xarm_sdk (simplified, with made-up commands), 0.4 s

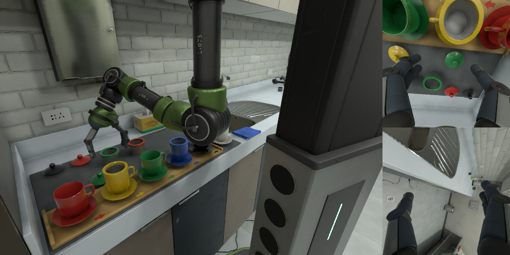R 425 -456 253, 70 -48 -52, 43 -30 85, 126, tips 0 -75 146, 12 74 147, -12 74 147. L 314 462 155, 0 0 -100, -37 93 0, 96, tips 0 57 145, 12 -55 147, -12 -56 147. Base. Camera -343 418 482, 85 -35 -39, -39 -92 -1
right.set_servo_cartesian([424.9, -456.0, 253.0, 121.5, 0.0, 55.6])
right.set_gripper_position(850)
right.move_thumb(0.0, -74.9, 145.6)
right.move_index(11.5, 73.7, 146.7)
right.move_middle(-11.5, 73.7, 146.7)
left.set_servo_cartesian([314.4, 462.0, 155.1, 179.7, 0.0, -158.0])
left.set_gripper_position(644)
left.move_thumb(0.0, 57.1, 145.3)
left.move_index(11.5, -55.5, 146.8)
left.move_middle(-11.5, -55.6, 146.9)
base.move(0.0, 0.0, 0.0)

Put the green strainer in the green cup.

right.set_servo_cartesian([425.8, -455.7, 252.8, 121.6, -0.1, 55.5])
right.move_index(11.5, 73.6, 146.8)
right.move_middle(-11.5, 73.6, 146.8)
left.set_servo_cartesian([434.0, 473.0, 117.1, 179.9, 0.1, -158.0])
left.set_gripper_position(649)
left.move_thumb(0.0, 57.4, 145.3)
left.move_index(11.5, -56.7, 146.7)
left.move_middle(-11.5, -56.3, 146.8)
base.move(0.2, 0.0, 0.0)
